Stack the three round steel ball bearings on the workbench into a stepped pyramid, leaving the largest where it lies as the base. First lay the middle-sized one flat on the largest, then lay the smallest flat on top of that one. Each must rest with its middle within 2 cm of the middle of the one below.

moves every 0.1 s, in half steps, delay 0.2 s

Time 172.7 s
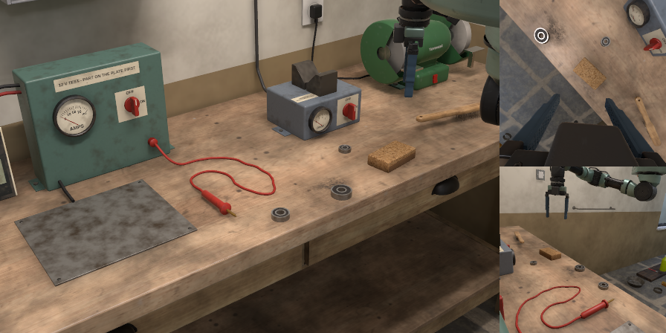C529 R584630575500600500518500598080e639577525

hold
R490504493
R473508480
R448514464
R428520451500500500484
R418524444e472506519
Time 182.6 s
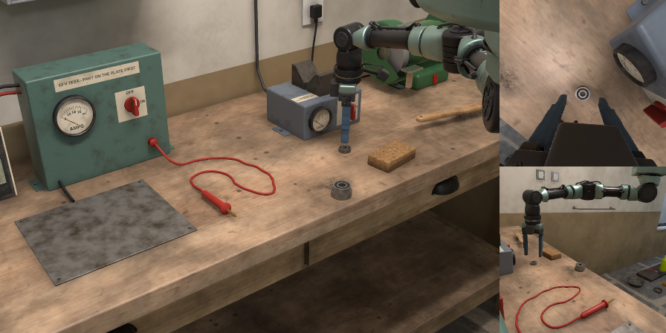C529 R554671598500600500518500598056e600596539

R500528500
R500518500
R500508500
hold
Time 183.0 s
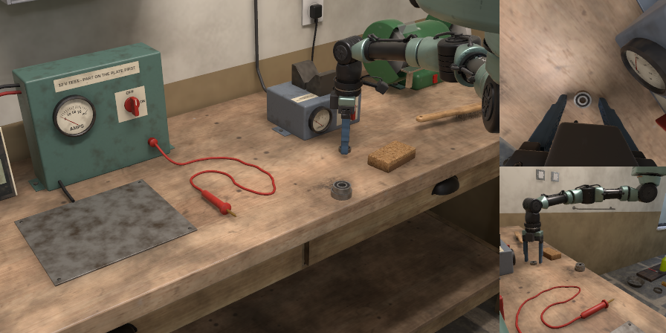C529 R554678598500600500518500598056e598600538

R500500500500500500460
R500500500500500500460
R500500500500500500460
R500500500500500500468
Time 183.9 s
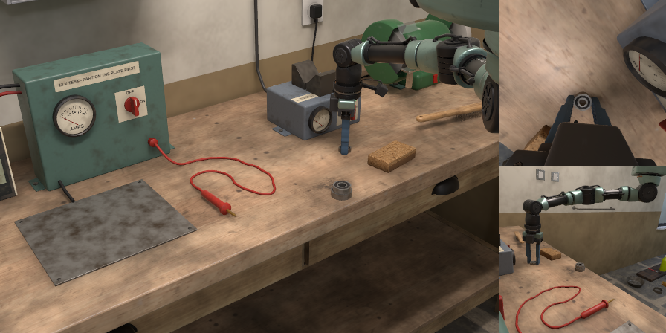C529 R554679598500600500518500598031e598601538

R488438444e555454496
R487452420e561462494
R485472406e557478490
R481484402e544482489
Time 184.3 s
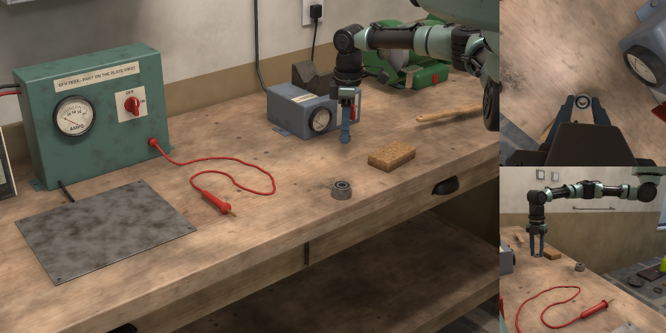C529 R553668592500600501518499598031e606593539

R482496399e536488491
R481500397e527492492
R480500400e516494495
R481504404e512492496
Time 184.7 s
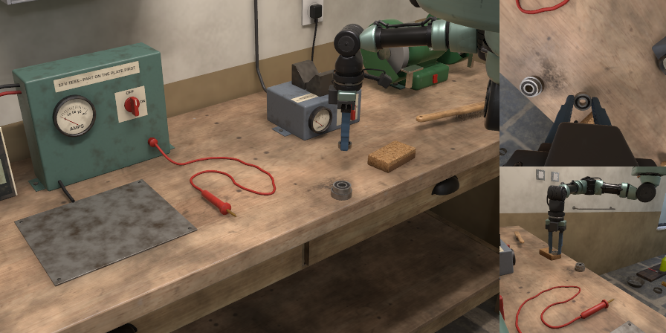C529 R550664570500600501518499598031e616589537

R484506415
R489510438
R492514463
R497512482
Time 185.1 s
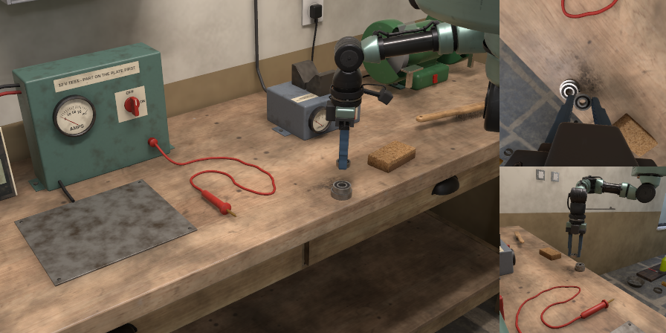C529 R546664550500600501518499598031e619588536

hold
hold
hold
R500510500e498500501
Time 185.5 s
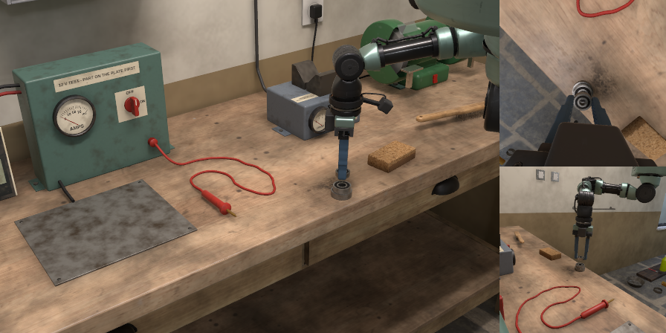C529 R545667545500600500518500598031e618589536

R500520500e498504501
R500524500e498508501
R500524500
R498516501
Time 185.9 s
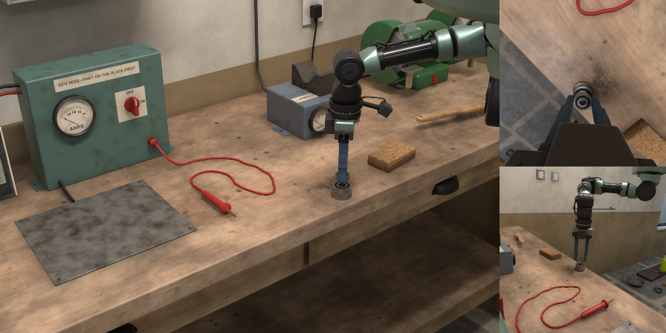C529 R545669544500600500518500598031e618589536

R500510500
R500506500
R500504500500500500522
hold
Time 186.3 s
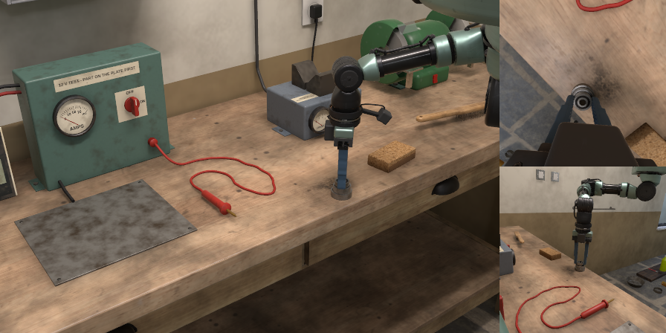C529 R545672545500600500518500598031e618591536

hold
hold
hold
hold
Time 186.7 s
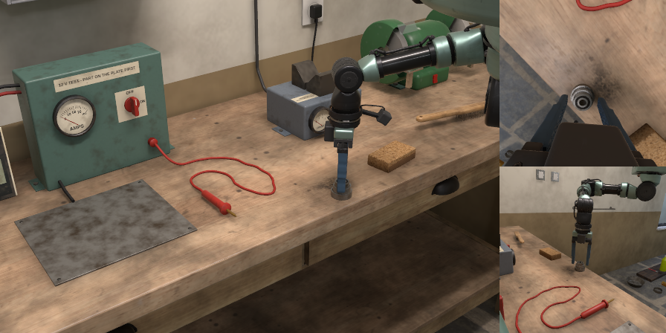C529 R545673545500600500518500598053e618592536

R500478500
R502454499500500500528
R505428494
R509412488e517452492
R514410479e523444488
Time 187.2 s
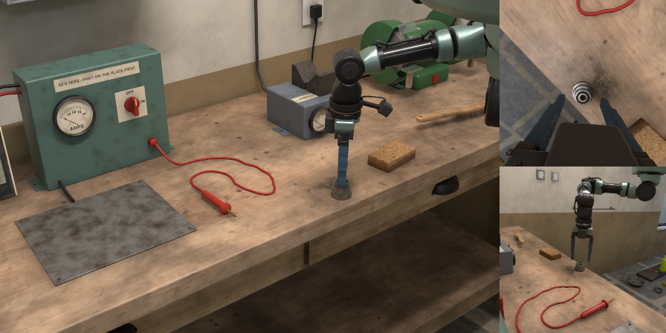C529 R545666544500600500518500598069e618589536

R518420471
R517442472
R513462478
R507482490
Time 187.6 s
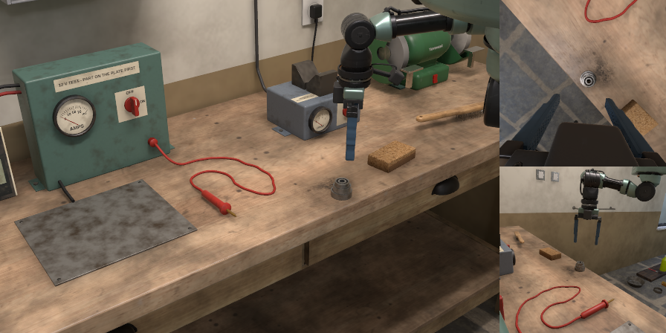C529 R548649540500600500518500598080e623579534

R502494496
R500500500
hold
hold
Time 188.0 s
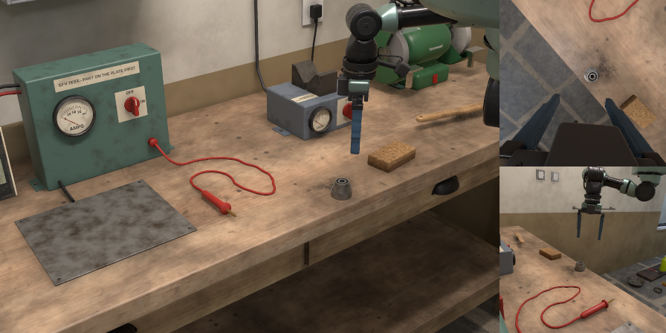C529 R550644537500600500518500598080e625576532

hold
hold
hold
hold
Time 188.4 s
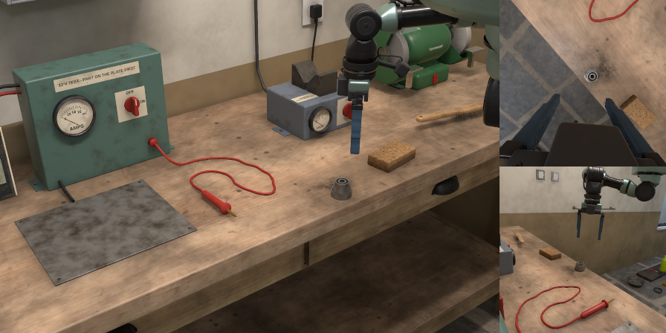C529 R550644537500600500518500598080e625576532

hold
hold
hold
hold
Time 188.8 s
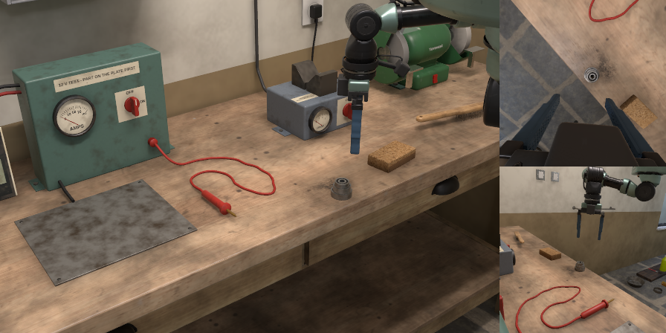C529 R550644537500600500518500598080e625576532

done
